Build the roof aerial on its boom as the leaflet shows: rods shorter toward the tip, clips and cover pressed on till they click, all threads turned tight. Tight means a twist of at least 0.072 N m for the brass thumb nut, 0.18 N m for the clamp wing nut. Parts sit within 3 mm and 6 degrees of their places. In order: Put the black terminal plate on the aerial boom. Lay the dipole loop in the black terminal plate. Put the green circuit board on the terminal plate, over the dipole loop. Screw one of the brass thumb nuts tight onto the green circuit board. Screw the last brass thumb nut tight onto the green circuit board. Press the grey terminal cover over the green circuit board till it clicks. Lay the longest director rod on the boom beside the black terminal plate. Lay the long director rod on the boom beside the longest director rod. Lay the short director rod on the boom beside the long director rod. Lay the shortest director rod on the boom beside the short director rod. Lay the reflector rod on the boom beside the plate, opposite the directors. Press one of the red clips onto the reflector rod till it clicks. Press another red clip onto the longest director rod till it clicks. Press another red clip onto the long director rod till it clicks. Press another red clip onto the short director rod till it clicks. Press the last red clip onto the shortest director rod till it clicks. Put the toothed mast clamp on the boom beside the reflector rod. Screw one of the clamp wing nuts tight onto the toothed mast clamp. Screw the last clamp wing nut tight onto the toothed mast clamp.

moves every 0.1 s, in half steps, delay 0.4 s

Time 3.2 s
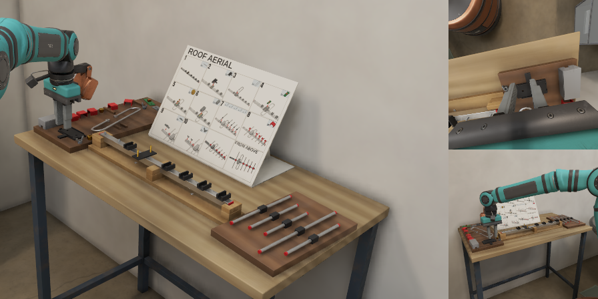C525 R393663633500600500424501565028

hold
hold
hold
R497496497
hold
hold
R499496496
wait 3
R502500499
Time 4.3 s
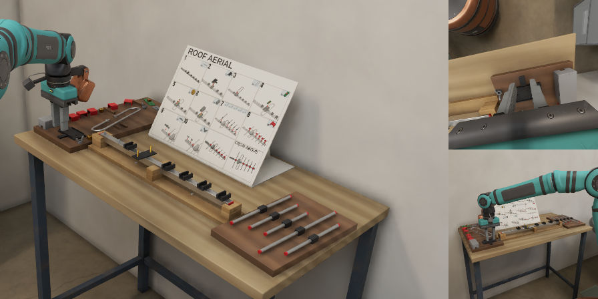C525 R391664634500600500424500565028

R503506497
R503516497
R500524497
R499528498
R499526498
R499516498
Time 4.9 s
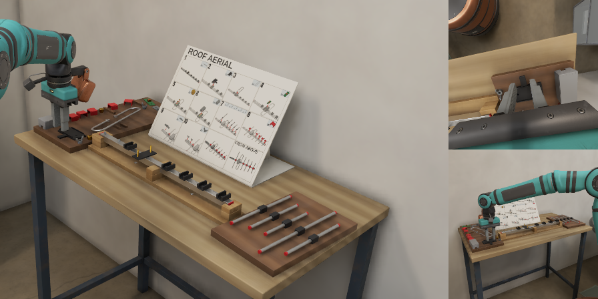C525 R392665634500600500424500565028

R499506498
R499500498
R499498498500500500472
hold
hold
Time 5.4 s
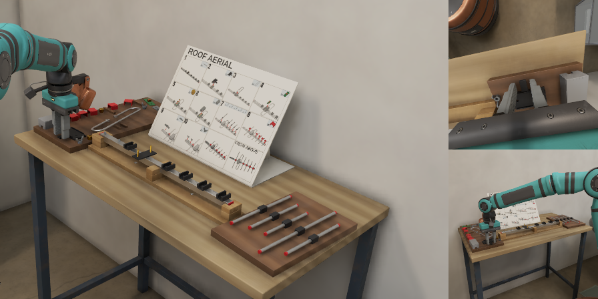C525 R392671634500600500424500565028

hold
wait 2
R500474497
R503448495500496500500
R519418486500482500500
R540406473500464500500
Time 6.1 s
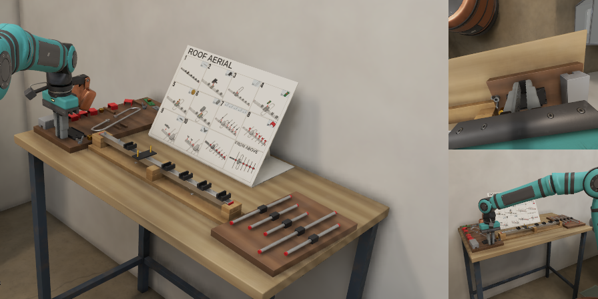C525 R392671634500600500424500565013

R570410457500444500500
R594428442500430500500
R611452432500422500500
R618472429499420498500
R621486427499418498500
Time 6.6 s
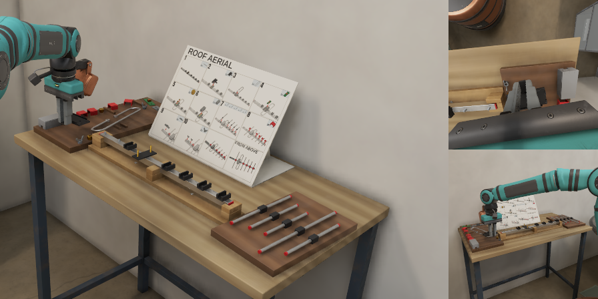C525 R397657631500600500416500554013

R623494426500418498500
R623498425500418498500
R624500426500418498500
R622500426500418498500
R620504427500422500500
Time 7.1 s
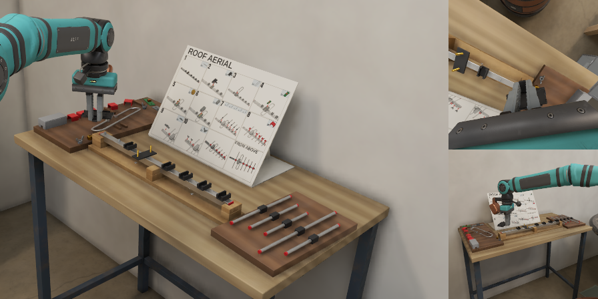C525 R423649616499600500400499495013

R611512434498438499500
R594520443500458497500
R564528461500478497500
R535532476
R513524491
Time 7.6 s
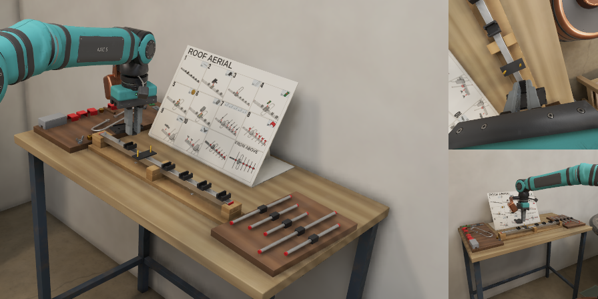C525 R451650600499600501423499436013

hold
R499500496500500500500
hold
hold
R499498499
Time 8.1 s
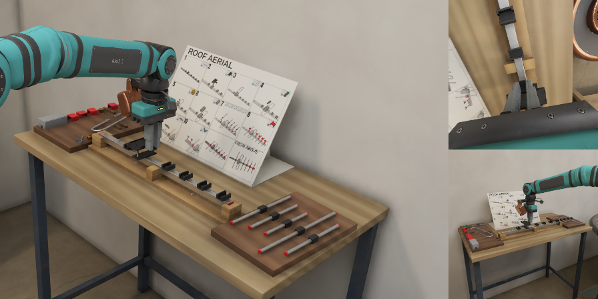C525 R462656593500600500433500426013

R501500499
R503502497500502500500
R502506496
R500508497
R499510499
R499510499
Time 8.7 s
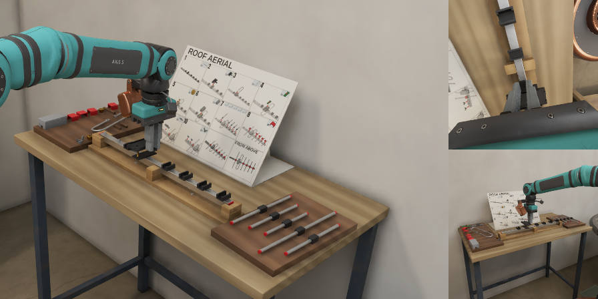C525 R463656593500600500432500426013

R499510499
R499510499
R499510499
R497510497
R497510497
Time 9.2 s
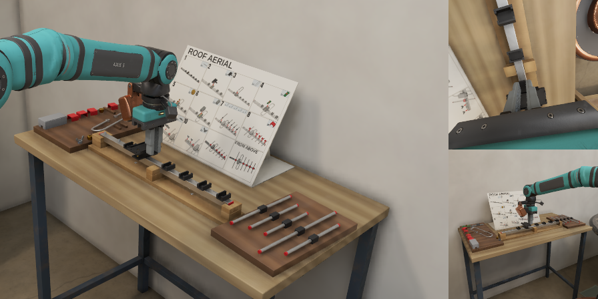C525 R463659593500600500432500427013

R497510497
R499506499
hold
hold
hold
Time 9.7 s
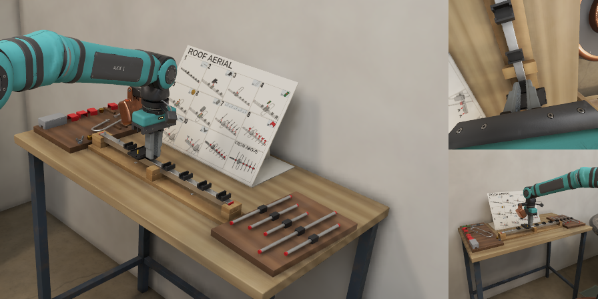C525 R463662593500600500432500427013

R499496499500500500510
R499496499500500500509
hold
hold
hold
hold
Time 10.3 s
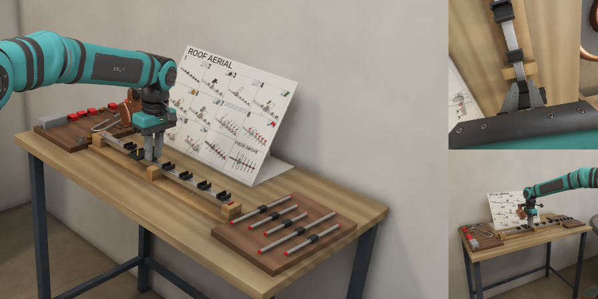C525 R463663593500600500432500427023

R499472499
R497448506501502499500
R483442543501514499500
R469456587500530500500
R458478625500546500500
R455488641500556500497
R451494644500562500500
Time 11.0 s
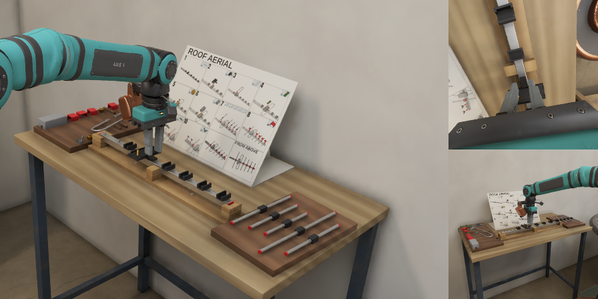C525 R463657594500600500431500427022

R449496646502564501500
R450498647503566499500
R450498646503566499497
R450498646502566501500
R450500648502566500500
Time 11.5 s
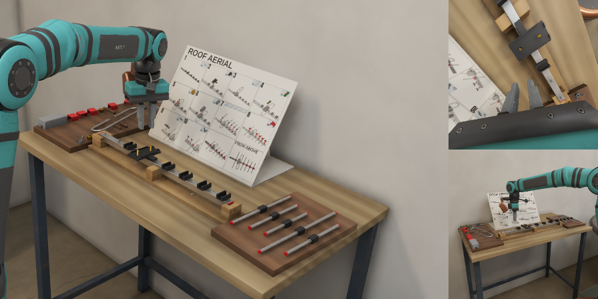C525 R453653623500600499409500459019

R452506648500566500500
R453514643500562500500
R458530628502550500500
R463544605502536499500
R476552565502520499500
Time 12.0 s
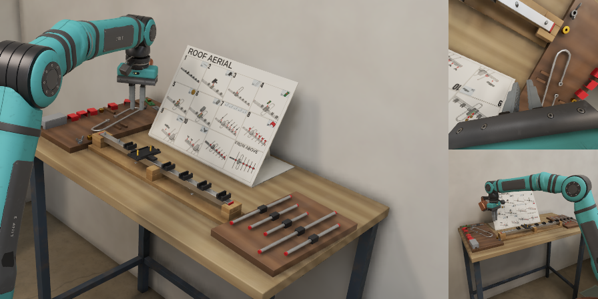C525 R443653657500600500401500511016

R488550529
R495530504
R497512499
hold
R499500498
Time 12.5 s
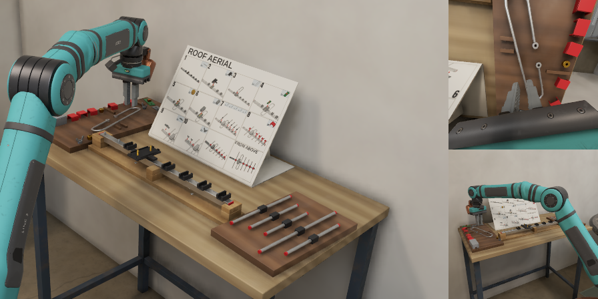C525 R435662681501600499409501541016

hold
hold
R499508498
R501522497500498500500
R501528497
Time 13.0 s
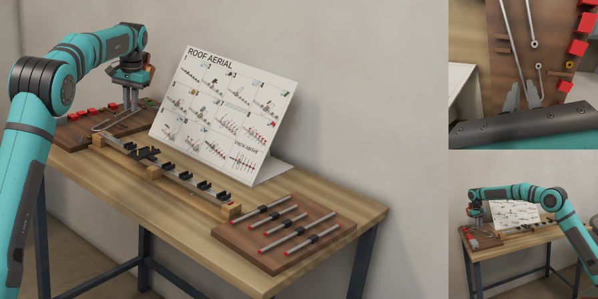C525 R435665681500600500409501541016

R499524498
R499512498
hold
R498498496
hold
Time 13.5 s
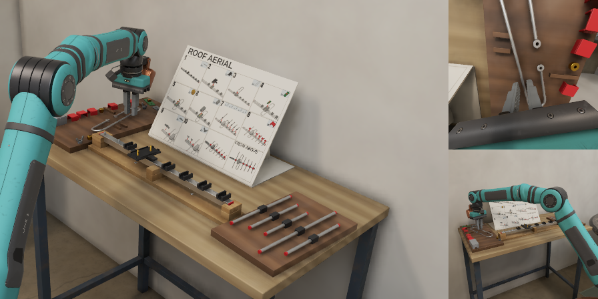C525 R435669681500600500408500540016

R497496499501500502484
hold
R499498498500500500500
hold
hold
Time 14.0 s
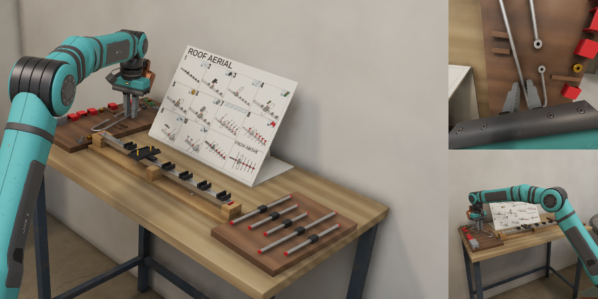C525 R435671681500600500408500540015

hold
R498474496
R498446495
R496412482502502499500
R495398463501506502500
R490406428502510504500
R489426395502512504500
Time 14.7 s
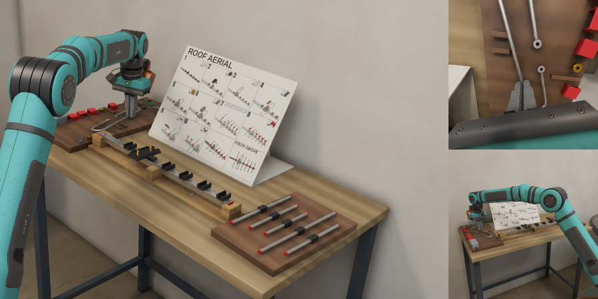C525 R435670681500600500408500540005

R498456370502514504500
R513480361504516503500
R533494362502516504500
R549498367501516502500
R566496372501516502500
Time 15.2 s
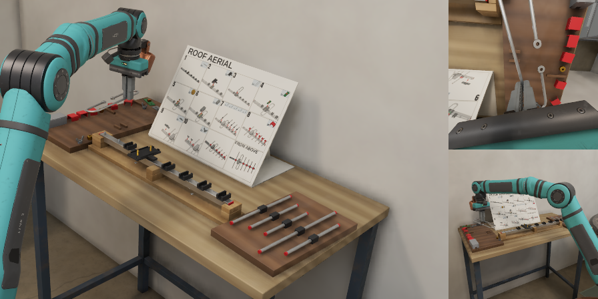C525 R434651670499600501411498545005

R574496377501516502500
R582496382502514503500
R585498385502514503500
R588500387503516500500
R586504390503514500500
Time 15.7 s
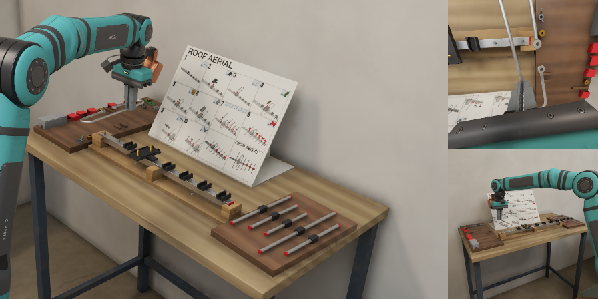C525 R442649640496600503417495556005

R580512398502512499500
R569520412500506500500
R546528440
R526532466
R508524485
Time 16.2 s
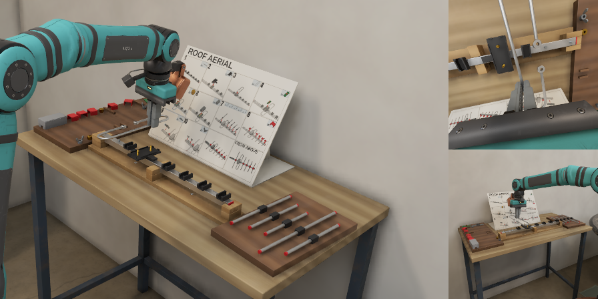C525 R461650614495600507425492565005

hold
hold
R499496499
hold
hold
